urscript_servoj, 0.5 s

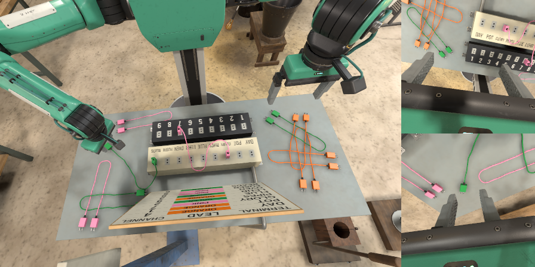R joints 104 54 -114 112 90 -90 -10, 515 -329 204, -11 -25 -96, 92 -40 0, 38. L joints 120 52 -102 105 110 -97 52, 544 278 416, 0 0 -100, 0 -100 0, 110. Torso joints 689. Camera 818 36 818, -44 -2 -90, 9 99 -7
servoj([1.8156, 0.9390, -1.9974, 1.9496, 1.5721, -1.5727, -0.1804]) # right
rq_move(167) # right
servoj([2.0885, 0.9108, -1.7786, 1.8263, 1.9252, -1.6901, 0.9045]) # left
rq_move(0) # left
set_torso([0.689])

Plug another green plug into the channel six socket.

servoj([1.7155, 0.7909, -2.1720, 1.7837, 1.5902, -1.8154, 0.0256]) # right
servoj([2.0921, 0.9096, -1.7766, 1.8233, 1.9285, -1.6943, 0.9037]) # left
set_torso([0.687])
